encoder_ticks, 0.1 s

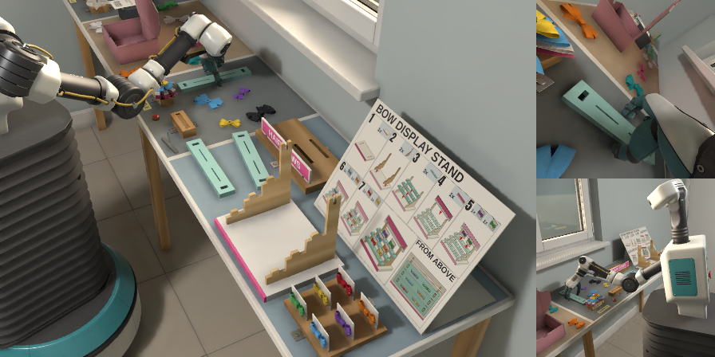R joints 57 -7 68 28 -89 -67, 681 -77 776, 23 -1 -97, 29 96 5, 56, tips 15 11 124, 24 82 125, 6 82 125, -10 40 66, -21 39 59. Torso joints 208. Base. Camera -320 -1388 1735, 53 56 -64, 73 -68 0
2698,1972,2825,2367,1038,1286,56,15,11,124,24,82,125,6,82,125,-10,40,66,-21,39,59,208,0,0,2048

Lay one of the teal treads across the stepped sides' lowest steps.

2696,1975,2816,2375,1047,1281,56,15,11,124,24,82,125,6,82,125,-10,40,65,-21,39,59,207,0,0,2048
